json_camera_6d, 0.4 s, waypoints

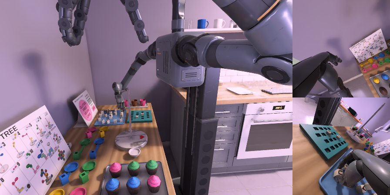R -215 108 1337, 3 95 31, 31 29 -91, 7, tips 16 29 124, 25 61 125, 6 44 74, -13 40 66. L -64 -107 261, 3 95 31, 97 -10 21, 96, tips 17 13 122, 29 -106 123, 6 -107 125, -18 -107 121. Base. Camera 549, -3 -95 -31
{"right": {"position": [-0.215, 0.108, 1.337], "rotation": [0.951, -0.124, 0.283, 0.308, 0.290, -0.906], "gripper": 0.007, "thumb": [0.016, 0.029, 0.124], "index": [0.025, 0.061, 0.125], "middle": [0.006, 0.044, 0.074], "ring": [-0.013, 0.040, 0.066]}, "left": {"position": [-0.064, -0.107, 0.261], "rotation": [-0.233, -0.299, 0.925, 0.972, -0.101, 0.212], "gripper": 0.096, "thumb": [0.017, 0.013, 0.122], "index": [0.029, -0.106, 0.123], "middle": [0.006, -0.107, 0.125], "ring": [-0.018, -0.107, 0.121]}, "base": [0.000, 0.000, 0.000]}

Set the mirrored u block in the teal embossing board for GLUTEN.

{"right": {"position": [-0.216, 0.094, 1.332], "rotation": [0.947, -0.127, 0.296, 0.320, 0.288, -0.902], "gripper": 0.000, "thumb": [0.018, 0.041, 0.120], "index": [0.024, 0.049, 0.121], "middle": [0.006, 0.044, 0.069], "ring": [-0.013, 0.040, 0.061]}, "left": {"position": [-0.064, -0.107, 0.261], "rotation": [-0.233, -0.299, 0.925, 0.972, -0.101, 0.212], "gripper": 0.096, "thumb": [0.017, 0.013, 0.122], "index": [0.029, -0.106, 0.123], "middle": [0.006, -0.107, 0.125], "ring": [-0.018, -0.107, 0.121]}, "base": [0.000, 0.000, 0.000]}
